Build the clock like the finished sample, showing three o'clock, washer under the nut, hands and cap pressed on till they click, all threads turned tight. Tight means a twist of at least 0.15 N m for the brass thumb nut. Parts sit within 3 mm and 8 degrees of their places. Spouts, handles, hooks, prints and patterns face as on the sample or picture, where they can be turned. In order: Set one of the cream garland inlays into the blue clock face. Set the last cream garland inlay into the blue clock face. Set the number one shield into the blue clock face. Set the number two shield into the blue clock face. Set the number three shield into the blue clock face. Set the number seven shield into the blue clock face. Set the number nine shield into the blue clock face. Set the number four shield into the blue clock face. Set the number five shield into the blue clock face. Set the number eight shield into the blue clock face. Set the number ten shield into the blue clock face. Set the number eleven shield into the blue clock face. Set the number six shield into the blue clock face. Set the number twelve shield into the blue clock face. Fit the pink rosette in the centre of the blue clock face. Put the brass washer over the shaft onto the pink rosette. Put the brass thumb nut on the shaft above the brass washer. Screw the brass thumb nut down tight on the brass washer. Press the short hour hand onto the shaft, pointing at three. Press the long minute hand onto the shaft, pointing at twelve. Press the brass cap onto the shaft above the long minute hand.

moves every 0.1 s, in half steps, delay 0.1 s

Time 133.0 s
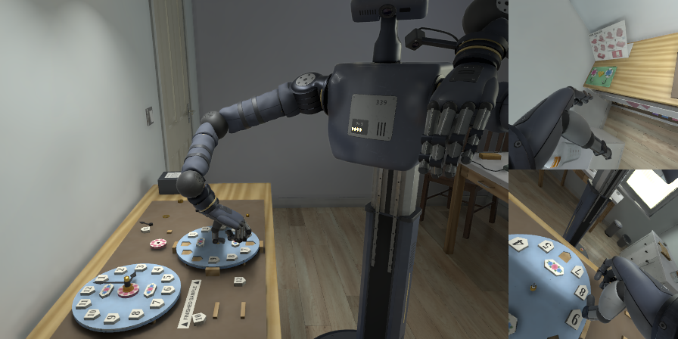C518 R480633479498600501600502507019t517523607i517570608m507544574r490540566l479539559e465559545 L568540376500600500566500575096t515512623i521394624m504394625r488393622l472396602e655531381

hold
hold
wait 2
Re511526508
Re518542511
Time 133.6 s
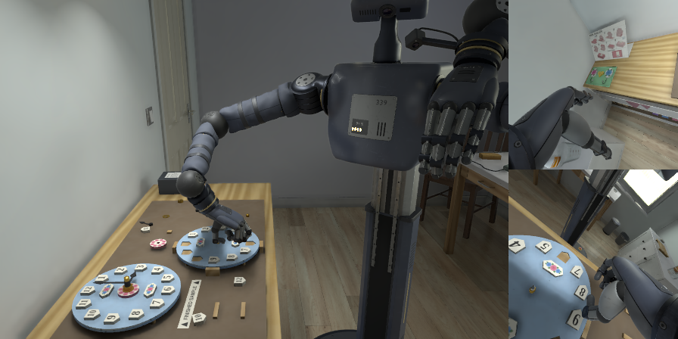C518 R481633479498600501600502505019t517523607i517570608m507544574r490540566l479539560e465559546 L568540376500600500566500575096t515512623i521394624m504394625r488393622l472396602e655531381

Re521546510
Re519542507
Re521544506
R500500500500500500500e526544504
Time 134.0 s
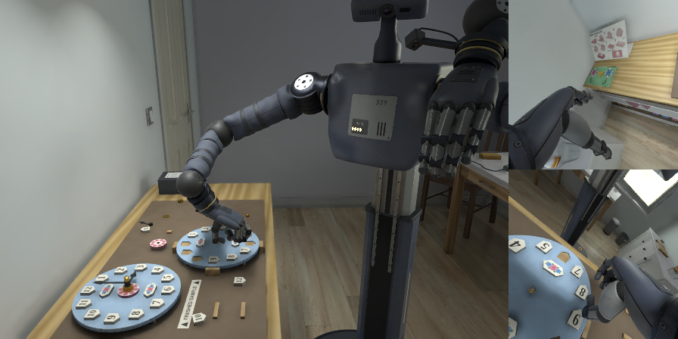C518 R481633479499600501600501505019t517523607i517570608m507544574r490540566l479539560e469568548 L568541376500600500566500575096t515512623i521394624m504394625r488393622l472396602e655531381

Re528546501
Re529548499
Re531550495
Re534550492
